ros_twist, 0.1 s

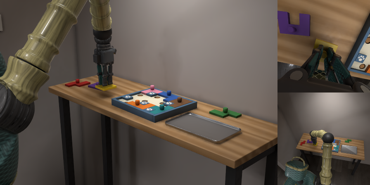R 710 19 72, 1 -1 -100, -15 -99 1, 15. Base. Camera -530 -1276 597, 71 63 -31, 66 -75 -1

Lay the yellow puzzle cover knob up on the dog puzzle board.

twist: {linear: {x: 0.050, y: -0.203, z: 0.049}, angular: {x: 0.05, y: 0.03, z: 0.01}}
gripper: {position: 0.011}
cmd_vel: {linear: {x: 0.000, y: 0.000}, angular: {z: 0.00}}
